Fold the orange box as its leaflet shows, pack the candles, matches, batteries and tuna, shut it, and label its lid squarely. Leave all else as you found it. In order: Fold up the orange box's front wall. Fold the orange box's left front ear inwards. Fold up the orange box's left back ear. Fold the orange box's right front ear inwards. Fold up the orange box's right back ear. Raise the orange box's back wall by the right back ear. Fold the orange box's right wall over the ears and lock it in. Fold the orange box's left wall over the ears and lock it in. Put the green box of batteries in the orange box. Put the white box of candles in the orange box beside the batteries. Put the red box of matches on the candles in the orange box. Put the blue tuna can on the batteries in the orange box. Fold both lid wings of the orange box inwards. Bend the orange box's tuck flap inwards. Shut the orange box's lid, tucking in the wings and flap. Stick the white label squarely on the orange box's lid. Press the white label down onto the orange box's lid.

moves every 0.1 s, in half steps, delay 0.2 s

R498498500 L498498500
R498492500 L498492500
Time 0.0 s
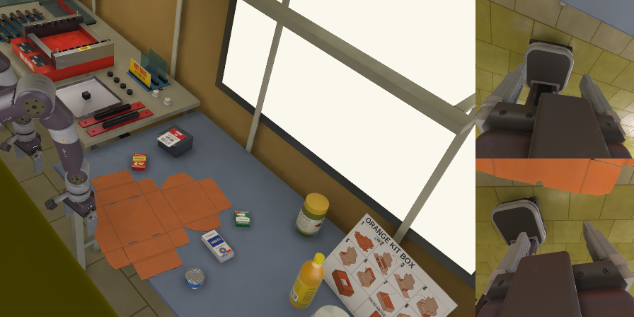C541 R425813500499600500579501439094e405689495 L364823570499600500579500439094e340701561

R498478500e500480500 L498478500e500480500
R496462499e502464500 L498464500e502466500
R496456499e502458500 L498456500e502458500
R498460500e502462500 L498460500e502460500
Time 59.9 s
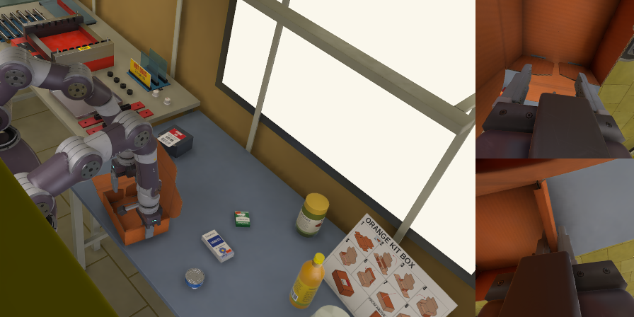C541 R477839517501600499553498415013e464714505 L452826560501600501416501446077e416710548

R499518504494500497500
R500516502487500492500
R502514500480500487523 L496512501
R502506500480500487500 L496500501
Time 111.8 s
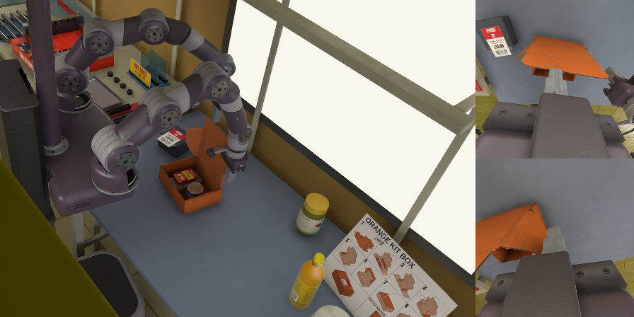C541 R542799555500600501545501411000e511683532 L525767598500600500554500416000e464677585

L472512482
Re500502500 L442514462e476468483
L437524459e478474483
L452534469e487494488
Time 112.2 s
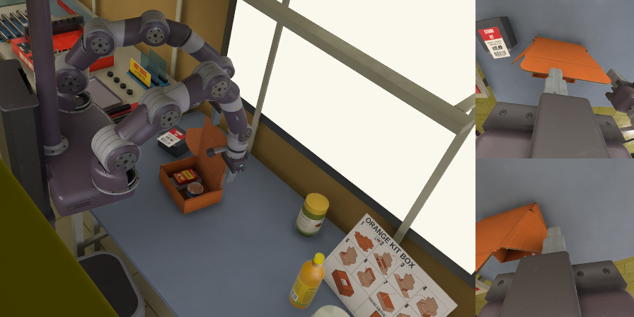C541 R542799555500600501545501411000e511683532 L523770598501600500554500416000e464677585

L465550477e499510494
L472568482e511524495
L480574487e516530498
L480570487e520532499
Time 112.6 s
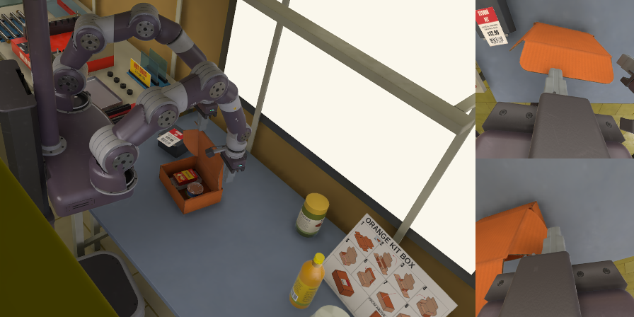C541 R542799555500600501545501411000e511684532 L512774591501600500554500416000e460673581

L483556488
L491538493500500500500
L496528497
L502522502
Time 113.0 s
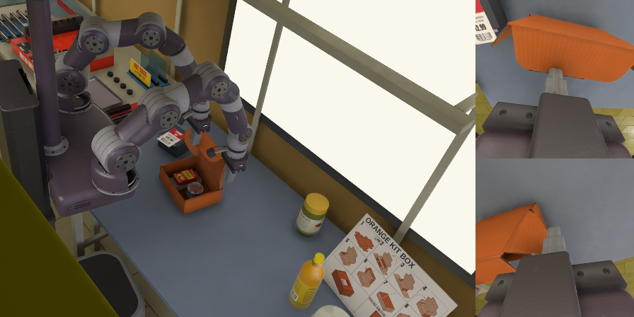C541 R542799555500600501545501411000e510683532 L509789588500600500554500416000e463679581

L502494502
L502458502
L509436507
L512428514
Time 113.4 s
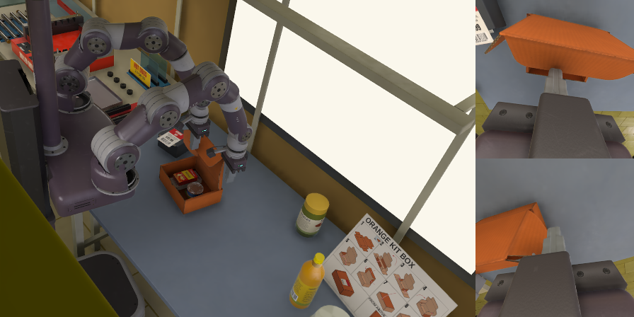C541 R542800555500600501545501411000e510683532 L509792588500600500554500416000e465681581

L484438530500496500500
L453452550500492500500
L444478569500492502500
L456500585500492502500
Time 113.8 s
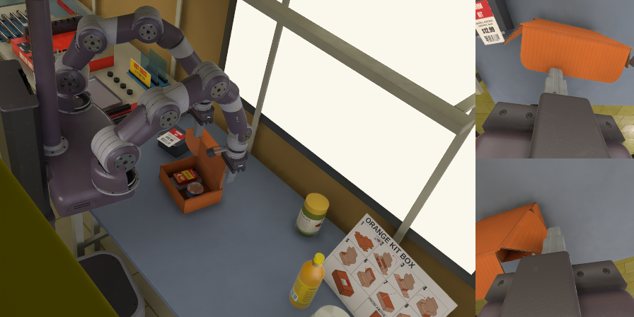C541 R542799555500600501545501411000e510683532 L509779592501600500555500416000e459673582

L466514592500492500500
L472522589502492500500
L486544573502494500500
L501566551502496500500
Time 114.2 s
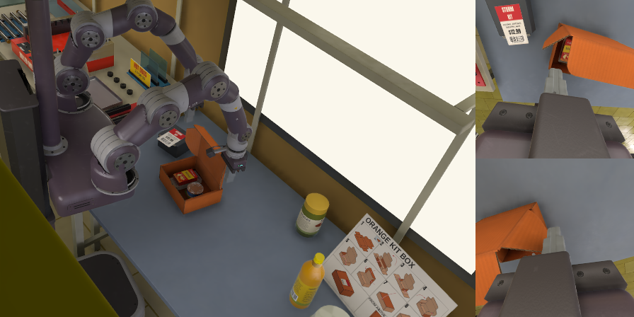C541 R542799555500600501545501411000e510683532 L499778609501600499560499420000e454671591

L512582534
L517586520
L513558510
L504520503
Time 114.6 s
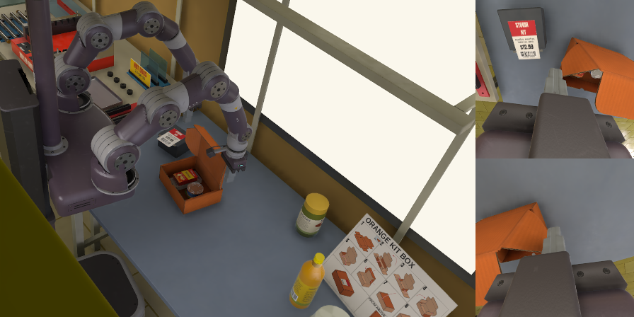C541 R542799555500600501545501411000e510683532 L499791621500600499563499422000e459681600

hold
hold
R484498526 L514498472
R471498553 L529498447
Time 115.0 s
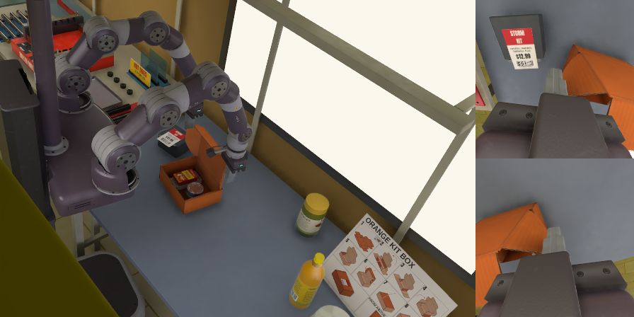C541 R542799555500600501545501411000e510683532 L501799623500600500563500422000e462687602

R467500550 L529500449
R471506535500498500500 L519506460
R474520515500494500500 L502520470500506500500
R474532495500490500500 L485532480500510500500
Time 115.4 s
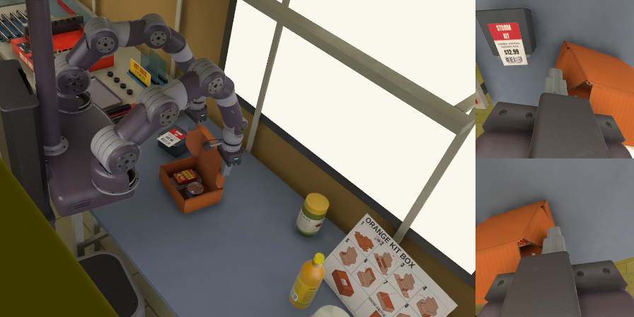C541 R537799563500600500545500411000e507684537 L506798615500600500563500422000e465687597

R474536484500486500500 L474536482500512500500
R470534480500486500500 L472534482500512500500
R467528477 L467528477500508500500
R461524477 L463522475
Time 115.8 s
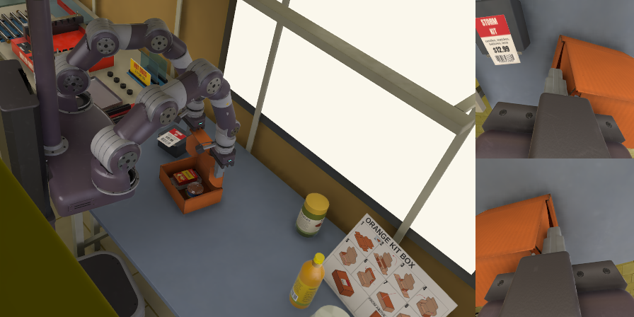C541 R532805564500600500551500414000e506686540 L504804610500600500558500418000e466690595

R455524474 L456522470
R450528469 L450528467
R452534469 L454534470
R455538472 L455538472
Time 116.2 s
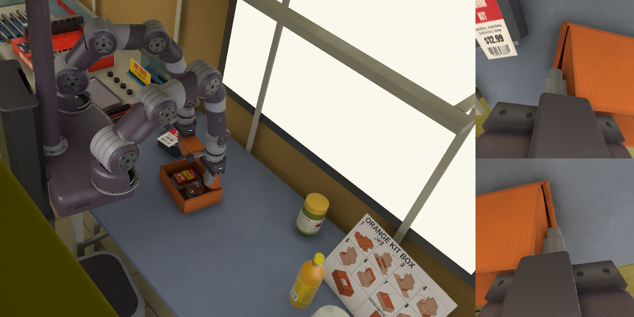C541 R524810558500600501554501416000e505687540 L496809604501600500555499416000e465690593

R457542474 L459542472
R461544477 L463540477500502502500
R469536478 L475510491500516502500
R478524483 L485476506500530502500
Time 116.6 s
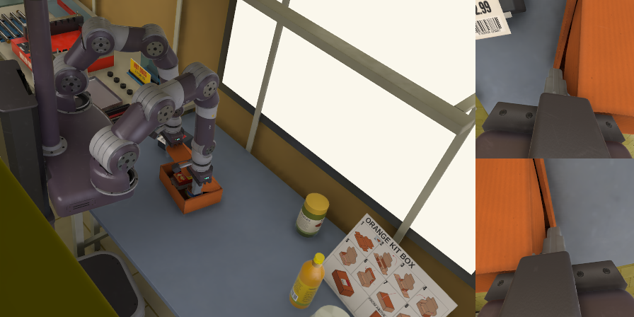C541 R514818552501600501554500416000e504691542 L486817598501600500555499416000e465693591

R485520488 L489460509500536502500
R493518493 L489458505500538502510
R500518498 L494458501502538500507
R502518500 L498456498502538500503
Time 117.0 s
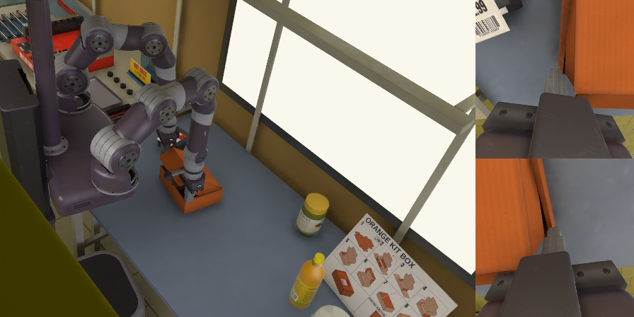C541 R509824548500600500554500416000e504696544 L482815598501600500538499407000e463691591

R500514500 L499458496500536502500
L499458496500536502503
L501460496500538500500
L503464494500538500508
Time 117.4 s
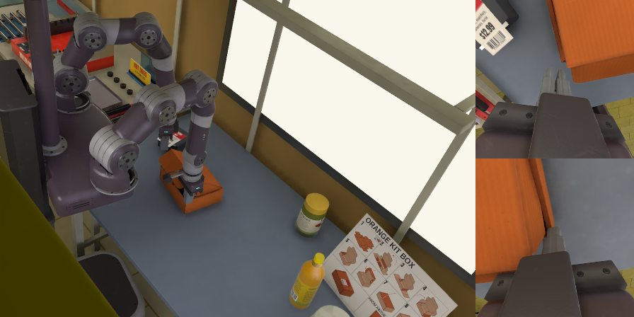C541 R509826548501600501554500416000e505698544 L481806597500600500510500400007e459683590

L508474489500536502500
L514484484500536502512
L521496479500536500500
L524504473500536500512
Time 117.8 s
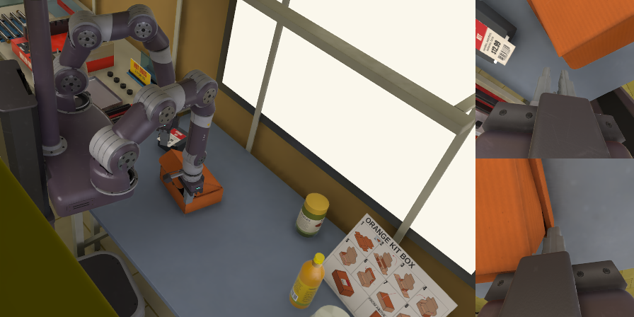C541 R509826548501600501554500416000e505698544 L481798596500600500481500402018e455676588

L526508471500536500500
L528510471500536500513
L528512471500536500500
L530510470498538500512
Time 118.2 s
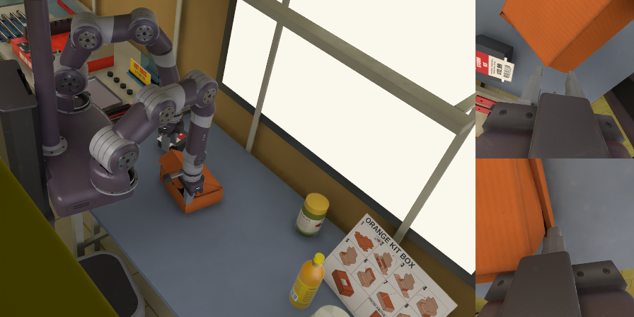C541 R509826548501600501554500416000e505698544 L486798590500600500454500411042e458678584

L528510469498538500500
L528510469500536500512
L528510471500536498500
L526510473500534498500
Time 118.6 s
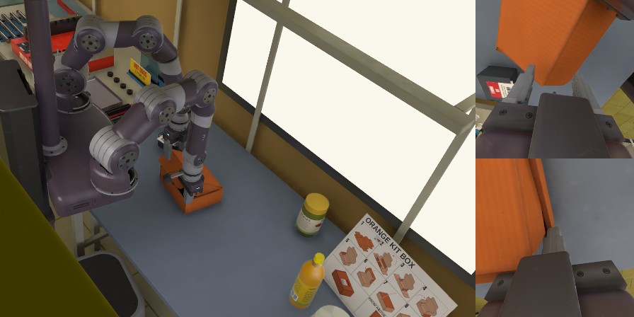C541 R509826548501600501554500416000e505698544 L492801584500600500431500428067e462681580

L516506484500520500500
hold
L500500500
hold
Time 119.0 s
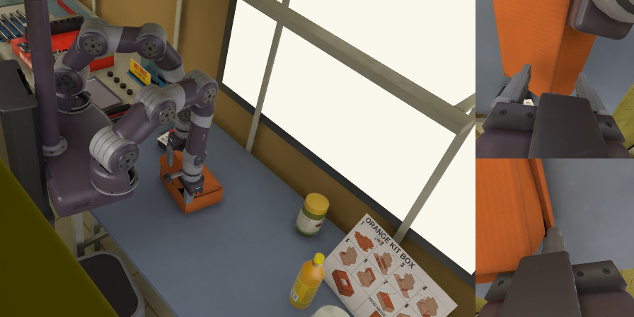C541 R509826548501600501554500416000e505698544 L498803578500600501416500446079e465684576

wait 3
L502500502
hold
hold
L500500500
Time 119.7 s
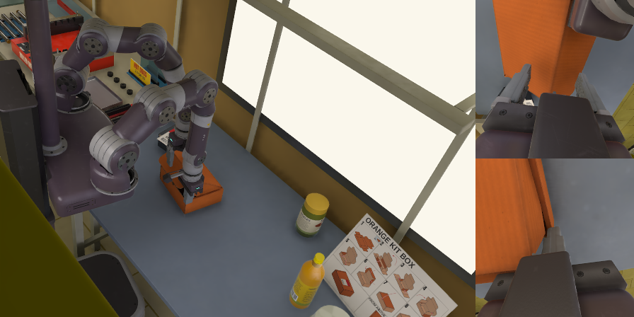C541 R509826548501600501554500416000e505698544 L498803578500600500416500445079e465684576

hold
L502512502500500500505
L505534505
L513544510498500500505
L519540513
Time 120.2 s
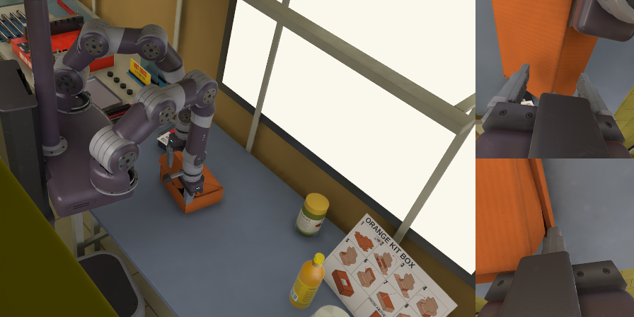C541 R509826548501600501554500416000e505698544 L498805579500600500416500445084e466685576

L522530515500498498494
L522524515
L522522513500500498497
L519524513
